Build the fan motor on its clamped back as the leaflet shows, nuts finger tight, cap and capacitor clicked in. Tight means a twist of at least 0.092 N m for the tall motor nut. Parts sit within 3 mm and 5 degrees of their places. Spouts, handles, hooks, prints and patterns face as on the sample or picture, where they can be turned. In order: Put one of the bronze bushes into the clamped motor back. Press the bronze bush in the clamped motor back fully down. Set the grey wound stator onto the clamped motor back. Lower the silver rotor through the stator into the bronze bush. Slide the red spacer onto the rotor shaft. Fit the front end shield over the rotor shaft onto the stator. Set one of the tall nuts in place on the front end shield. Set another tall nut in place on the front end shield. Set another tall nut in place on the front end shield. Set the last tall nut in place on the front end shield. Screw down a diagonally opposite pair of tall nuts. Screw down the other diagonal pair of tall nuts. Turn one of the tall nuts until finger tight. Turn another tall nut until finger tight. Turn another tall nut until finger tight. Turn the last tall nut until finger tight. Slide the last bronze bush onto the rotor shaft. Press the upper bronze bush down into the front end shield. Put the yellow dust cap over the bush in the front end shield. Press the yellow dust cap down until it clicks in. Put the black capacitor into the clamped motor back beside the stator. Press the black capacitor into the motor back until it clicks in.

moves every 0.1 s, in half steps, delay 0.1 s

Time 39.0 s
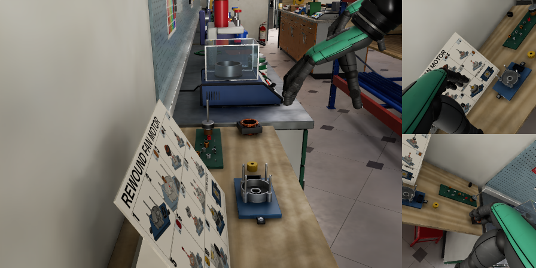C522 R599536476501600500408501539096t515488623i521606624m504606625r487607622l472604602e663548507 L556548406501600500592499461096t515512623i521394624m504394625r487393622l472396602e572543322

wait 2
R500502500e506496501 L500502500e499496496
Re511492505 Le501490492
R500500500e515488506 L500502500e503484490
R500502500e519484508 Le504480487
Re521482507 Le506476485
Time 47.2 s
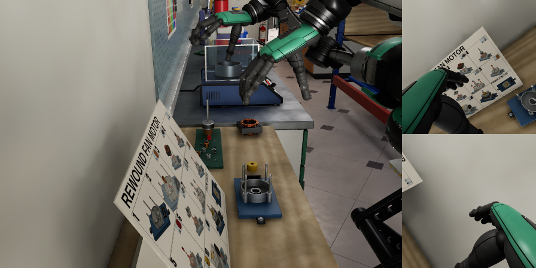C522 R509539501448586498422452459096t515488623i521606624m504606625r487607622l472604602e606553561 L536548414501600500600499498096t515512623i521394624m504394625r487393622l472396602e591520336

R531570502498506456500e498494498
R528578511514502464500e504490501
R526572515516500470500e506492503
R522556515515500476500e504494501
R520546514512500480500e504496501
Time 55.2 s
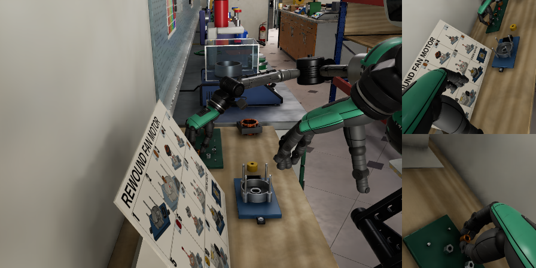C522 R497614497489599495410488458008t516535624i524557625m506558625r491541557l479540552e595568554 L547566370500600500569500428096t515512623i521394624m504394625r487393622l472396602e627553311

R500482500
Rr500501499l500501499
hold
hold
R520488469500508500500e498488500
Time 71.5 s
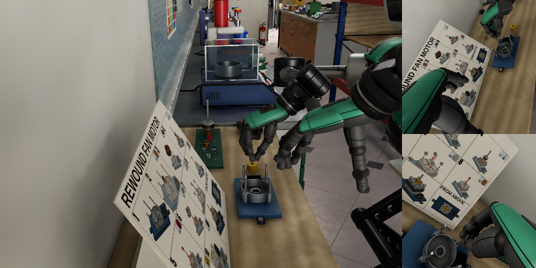C522 R532594443488599502401488504000t515540625i524553626m506549624r490541562l478540556e569562525 L547566370500600500569500428096t515512623i521394624m504394625r487393622l472396602e627553311

Rt500457497i493537497m501500459r500499503l500500502
Rt501468496i495523496m502506474r500499503
Ri495515496r500500502l500500502
hold
Rm500500499r500500501
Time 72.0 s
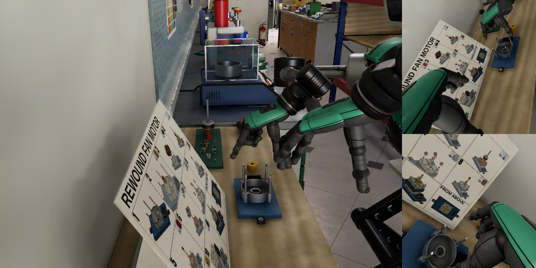C522 R532594443488599502401488504064t515492624i519599626m506543576r490540565l478540558e569562525 L547566370500600500569500428096t515512623i521394624m504394625r487393622l472396602e627553311

Rl500499501
hold
R500498500t500506502i500498501
R498488502498500500500t500513502i500493501
R493478507496498501500t500517502i500488501
R484486514490490499500i500488500
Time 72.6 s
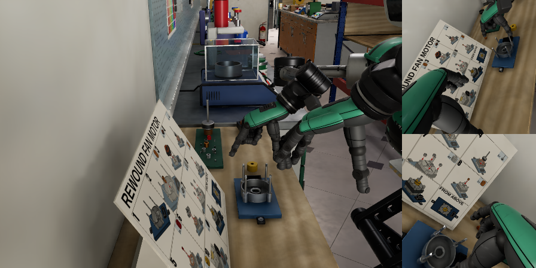C522 R532592443488599501401488504060t516496625i515599626m506543575r490540566l478539560e569562525 L547566370500600500569500428096t515512623i521394624m504394625r487393622l472396602e627553311

R474502521483484496500t500509500i500489500
R469514528479480495500t499509500i499489500
R466518533477480495500t500510499i500488500
R464522533477480495500t500510500i500489500
R464522531479478495500t500509500i500488500
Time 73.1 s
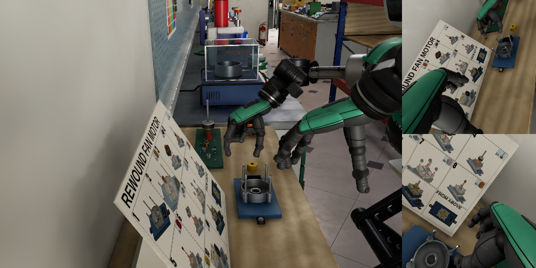C522 R524594449493598483401491490034t515513625i515580626m506543575r490540566l478539560e577566538 L547566370500600500569500428096t515512623i521394624m504394625r487393622l472396602e627553311

R464522531479478495500t500509500i500488500
R464522531477480493500t500509500i500494500
R464524531477480491500t500501499i500496499
R462522531479480491500t501517495i502481494m500500498r500500498l501500498
R462522531481480490500t500503500i500498500m500501500r499500500l501500500e509508507
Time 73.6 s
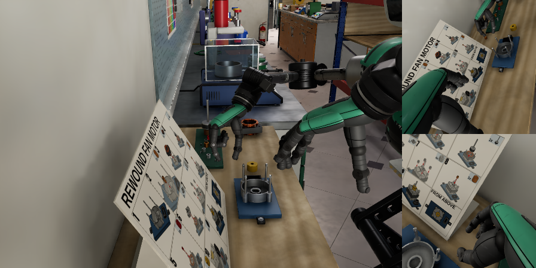C522 R516600456504594466404494474017t515524625i515568626m506543574r490540566l478539560e587571547 L547566370500600500569500428096t515512623i521394624m504394625r487393622l472396602e627553311

R463522529481480490500t500510498i501492498m500500499r500500499l501500499
R463522529480480488500t499493502i499509503m500500501r500500501l500500501
R463522529480478488500t499497501
R463522529480478488500
R463524527480480486500
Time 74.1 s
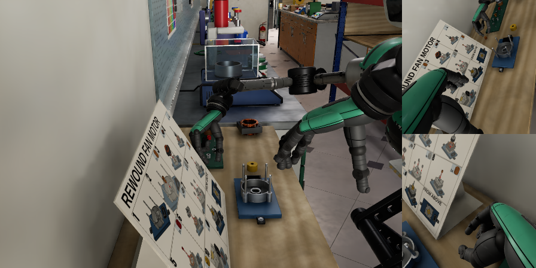C522 R506605463521585451410498457011t515528624i516564625m506543574r490540566l479539559e586575545 L547566370500600500569500428096t515512623i521394624m504394625r487393622l472396602e626554311

R463524527482480486500
R463522527484480486500
R471524522487482490500
R480526515491488493500
R491518507
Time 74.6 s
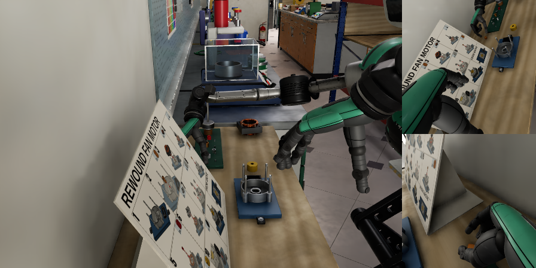C522 R497612470541572444420500440013t515527624i515566626m506543574r490540566l479539560e577580532 L547566370500600500569500428096t515512623i521394624m504394625r487393622l472396602e626554311

R496506502500498498500
R500500502500500500500
hold
hold
R498512500500498500500
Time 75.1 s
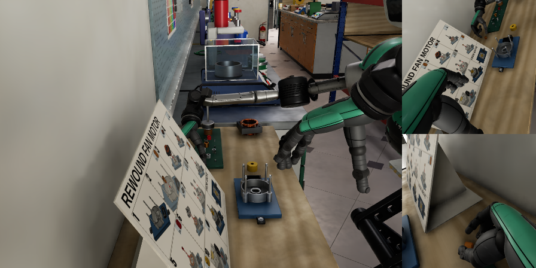C522 R496614471543571444420500439013t515527624i515566626m506543574r490540566l479539560e575580529 L547566370500600500569500428096t515512623i521394624m504394625r487393622l472396602e626554311

R498522502500494500500
R498524500
R498520500
R500518500
R500514502
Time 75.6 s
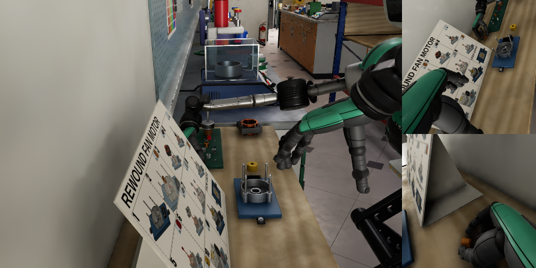C522 R495619471544571445422500437013t515527624i515566626m506543574r490540566l479539560e574581526 L547566370500600500569500428096t515512623i521394624m504394625r487393622l472396602e626554311

R500508500500498500500
R500504500
hold
hold
Rt499505500i500494500
hold
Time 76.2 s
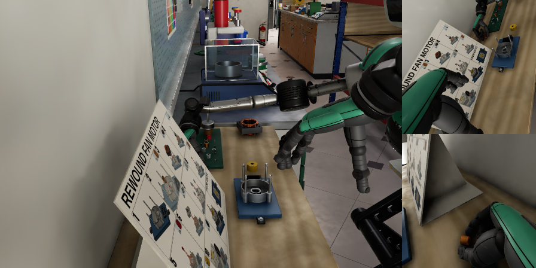C522 R495620472545570445423500437012t516527624i515566626m506543574r490540566l479539560e573582524 L547566370500600500569500428096t515512623i521394624m504394625r487393622l472396602e626554311

Rt499505500i500494500
Rt499505500i500493500
Rt499505500i501493500
Rt499501499i500495499
Rt500505498i501493497m500500499r500500499l500500499
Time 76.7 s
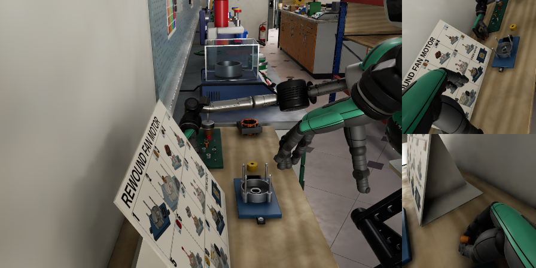C522 R495620471545570445423499437004t516532625i516559627m506543574r490540566l479539560e573582524 L547566370500600500569500428096t515512623i521394624m504394625r487393622l472396602e626554311

Rt500509497i502490496m500500497r500500497l501500497
hold
Rm500500497r500500497
Rm500500497r500500497l501500497
hold
R502498500m500500497r500500497
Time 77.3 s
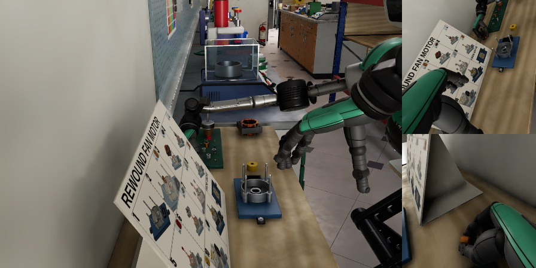C522 R495620471545570445423500437004t516532624i516558626m507544570r490540562l479539556e573582524 L547566370500600500569500428096t515512623i521394624m504394625r487393622l472396602e626554311

R502490500m500500497r500500497l500500498
R500486500t500508498i500493498m500500497
R500484500502500502500t501505499i500495499m500500497r500501498l500501499
R502488498507498505500i500496499m500500499r499502500
R504492498514496512500m500500501l500501501e504486518
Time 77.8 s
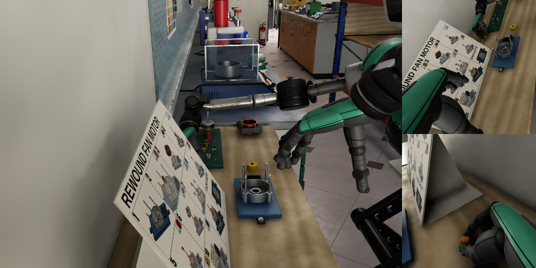C522 R495618471545571445423500437004t515532624i516558626m507544567r491540559l479539553e574581525 L547566370500600500569500428096t515512623i521394624m504394625r487393622l472396602e626554311

R504494498520494518500r499501501
R503494496525494521500
R503496496525492523500
R501494496525492525500
R503496496525492525500
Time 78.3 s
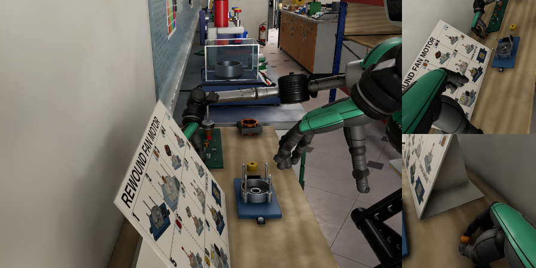C522 R496617471536584460426500433004t515532625i516559626m507544567r490541560l479540554e575577530 L547566370500600500569500428096t515512623i521394624m504394625r487393622l472396602e627553311

R503496496525492525500
R504496498525492525500
R505496495526492527500
R505498495526492527500
R505498495524492527500
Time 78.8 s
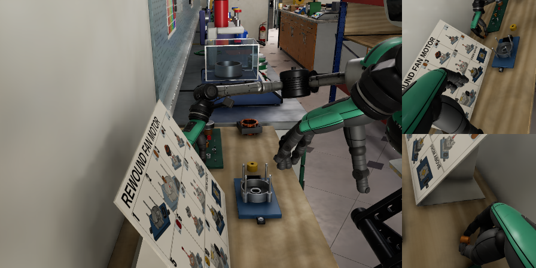C522 R496617471516597484431500428004t516532625i516559626m507544567r490541560l479540554e578574535 L547566370500600500569500428096t515512623i521394624m504394625r487393622l472396602e627553311

R503498496523492525500
R506500497524492527500e506486513
R506500497524492527500
R506500497522492527500
R504500498522492527500
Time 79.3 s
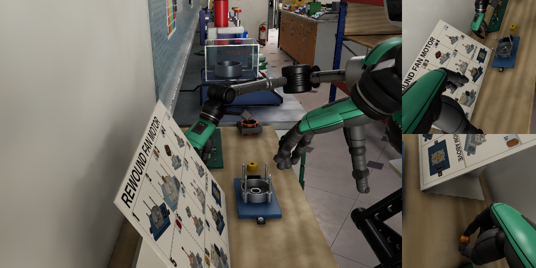C522 R496617471491599507437500423004t516532625i516559626m507544567r490541560l479540554e580571539 L547566370500600500569500428096t515512623i521394624m504394625r487393622l472396602e627553311

R506500497522492529500
R505500495520492530500
R506502497520492528500
R506502497520492530500
R506504497520492530500
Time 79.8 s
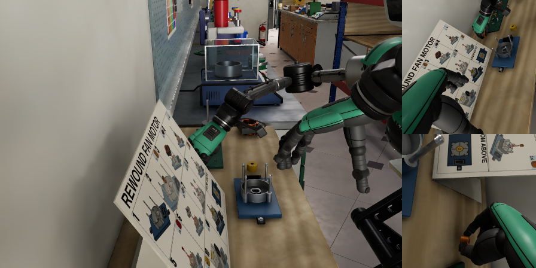C522 R497617470465590525443500418004t516532625i516559626m507544567r490541560l479540554e582571542 L547566370500600500569500428096t515512623i521394624m504394625r487393622l472396602e627553311

R506504497520494530500
R504502498518494528500
R504502499513494521500
hold
hold
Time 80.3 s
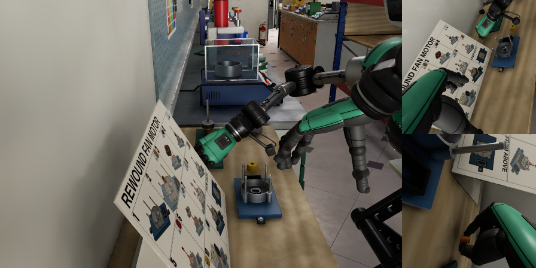C522 R497617470440571536448500414004t516532625i516559626m507544567r490541560l479540554e584574543 L547566370500600500569500428096t515512623i521394624m504394625r487393622l472396602e627553311

hold
R502506498e498496500
R505510495498500502500
R506512497
R504510499
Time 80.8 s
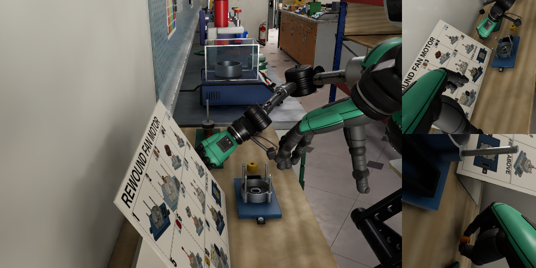C522 R498618469439570536449499414004t516532625i516559626m507544567r490541560l479540554e584574543 L547566370500600500569500428096t515512623i521394624m504394625r487393622l472396602e627554311

R502508500
R500508500
hold
hold
hold
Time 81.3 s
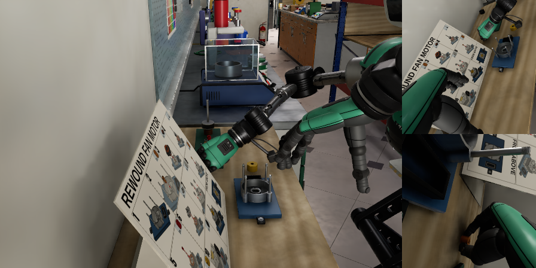C522 R498620469439570536449499414004t515532624i516559626m507544567r490541560l479540554e585575543 L547566370500600500569500428096t515512623i521394624m504394625r487393622l472396602e626553311

Rt501503499i500497499
Rt501500500i500499500
Rt500499500i500501500
Rt500498500i500502500
Rt500497500i500502500
Rt500497500i499503500
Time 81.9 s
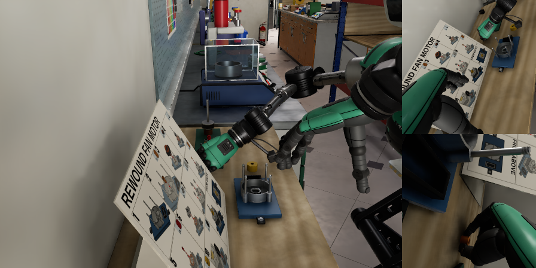C522 R498620469439570536449499414007t515530624i516560626m507544567r490541560l479540554e585575543 L547566370500600500569500428096t515512623i521394624m504394625r487393622l472396602e626554311

Rt500494500i499509499m500500502r500500502l500500502
Rt500496500i499509499m500500505r500498503l500500503
Ri500505499m500500505r500498503
Rt501498500i501500500m500499504r500499503
Ri500498500m499500502l500500502
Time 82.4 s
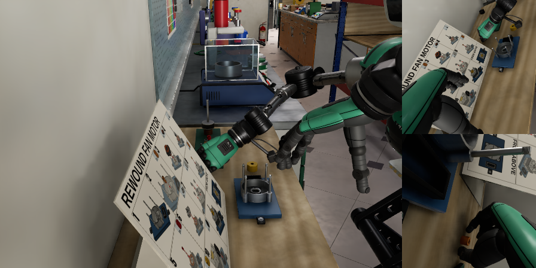C522 R498620469439570536449499414016t515525624i515568625m507543572r490539563l478540557e585576543 L547566370500600500569500428096t515512623i521394624m504394625r487393622l472396602e626554311

Rt501499500m499500502r500500502
Rr500500502
Rm500500501
R502494500r500501501l501499501
R502484500
R500476500t500501500
R500474500t500503500
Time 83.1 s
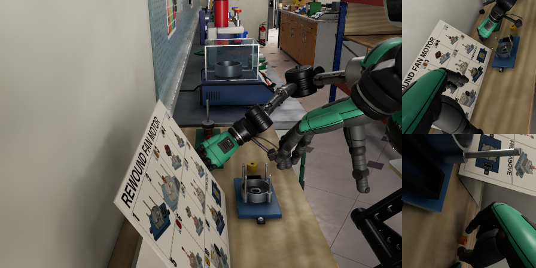C522 R498618469439570536449499414015t515525624i515567625m506543574r490540566l479539559e585575544 L547566370500600500569500428096t515512623i521394624m504394625r487393622l472396602e626554311

R500476500495500495500
R498482502490500485500
R496486502487500475500
R496486502484500470500
R496484502482500468500
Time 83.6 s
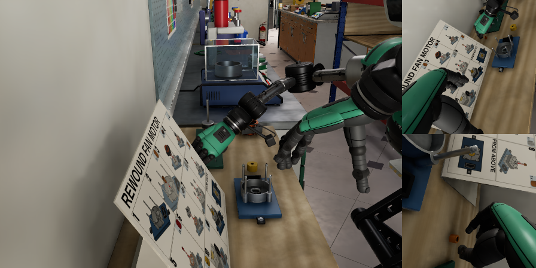C522 R498613469448580530449499414013t516528624i515567625m506543574r490540566l479539559e584571544 L547566370500600500569500428096t515512623i521394624m504394625r487393622l472396602e626554311

R496484502480500466500
R496484502480500466500
R496486502482500468500
R496486502482500468500
R496486501480500466500
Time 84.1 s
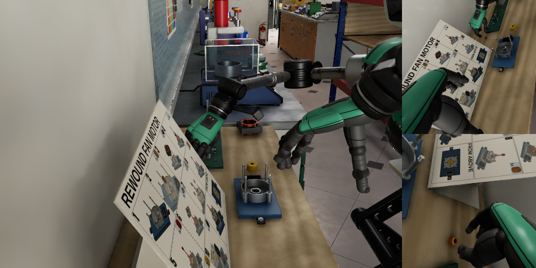C522 R498610470475596515448500414013t516528624i515567625m506543574r490540566l479539559e581568542 L547566370500600500569500428096t515512623i521394624m504394625r487393622l472396602e626554311

R496486501482500468500
R496490502484500470500e483494480
R498492502487500477500
hold
hold
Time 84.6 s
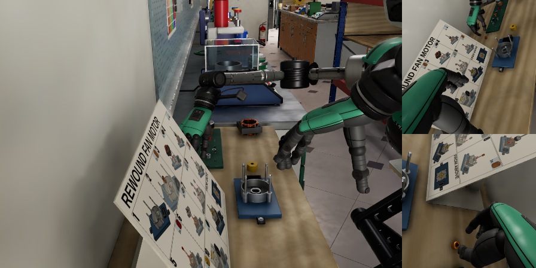C522 R498608470499600501448500414013t516528624i515567625m506543574r490540566l479539559e577567537 L547566370500600500569500428096t515512623i521394624m504394625r487393622l472396602e626554311

hold
hold
Rt499495501i500505501m500500504
Rt499484502i501517502m499503520
Rt499470501i504529501m498524542
Rt500466498i508532498m500555546
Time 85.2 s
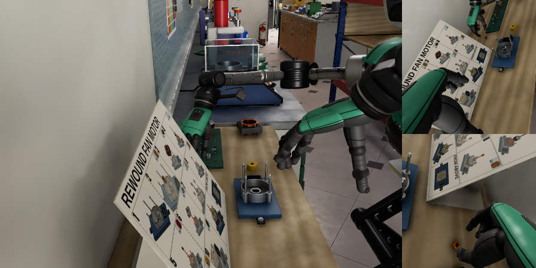C522 R498608470500600500448500414027t515519626i515578627m506543586r490540566l479539559e577567537 L547566370500600500569500428096t515512623i521394624m504394625r487393622l472396602e626554311

Rt501474497m499554531
Ri505511498m502542510
Ri502504499m501519500
Rt500499500
Rt499506502i500498501m501497500
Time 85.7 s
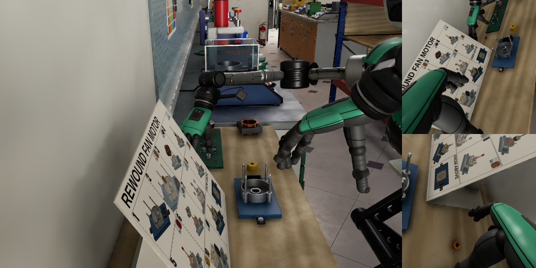C522 R498608470500600500448500414096t516488623i523605624m506605625r490540566l479539559e577567537 L547566370500600500569500428096t515512623i521394624m504394625r487393622l472396602e626554311

R500500500498502500500t499512501i500492501m500489500
R498502502t500515501i500488501m500488500
R498504502498502500500t500511500i500488500m500488500
R500504502498502502500t500510500i500489500m500488500
R500504502498502502500t500512500i500489500m500488500
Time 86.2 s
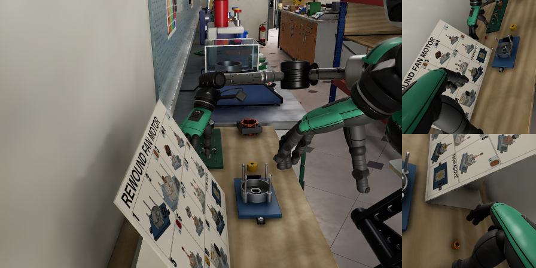C522 R497608470500600499447499415076t515502625i523594626m506593625r490540566l479539559e577568537 L547566370500600500569500428096t515512623i521394624m504394625r487393622l472396602e626554311

R500504500496502502500t500513500i500488500m500488500
R500504500496504502500t500511500i500489500m500488500
R500504502496504502500t500510500i500488500m500488500
R498504502496504502500t500509500i500488500m500488500
R500506502t500510500i500488500m500495500
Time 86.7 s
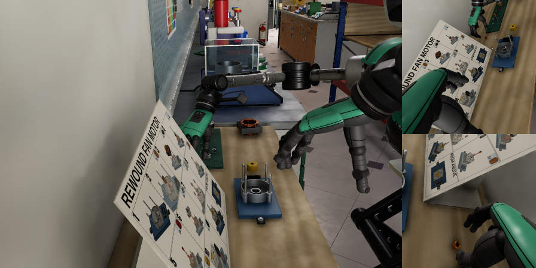C522 R497609470497600496445495417042t515518625i523576626m506575625r490540566l479539559e579569539 L547566370500600500569500428096t515512623i521394624m504394625r487393622l472396602e626554311

R500506502496504502500t500503500i500494500m500495500
R500506502496504502500t500504500i500496500m500496500
R500506502496504502500t500504499i500497499m500496499
R498504502t501515496i499492498m500493497r500500498l500500498
R498504502496502502500t500503499i500498499m500498499r501500500l501500500
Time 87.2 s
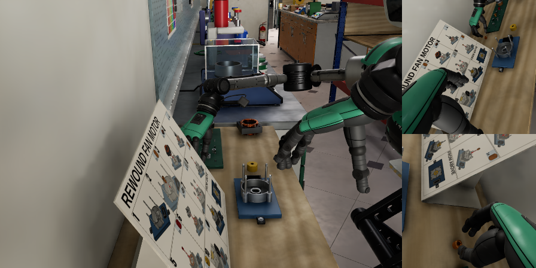C522 R497611471495600493442491419021t515528624i523564625m506565625r490540566l479539559e581570541 L547566370500600500569500428096t515512623i521394624m504394625r487393622l472396602e626554311

R500504502496502502500t500498501i500502501m500501501r500500501l500500501
R500504502498504502500r500500501l500500501
R500504500
R500504500498502500500t500499500
R500504500
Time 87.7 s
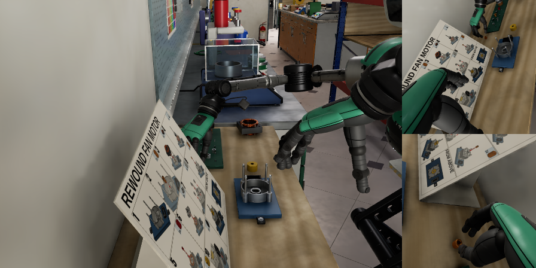C522 R497612471493599491440489420021t515529625i523565626m506565625r490540566l479539560e582571542 L547566370500600500569500428096t515512623i521394624m504394625r487393622l472396602e626554311

R500506502
R500508502
R500508500
R500506500
R500504500
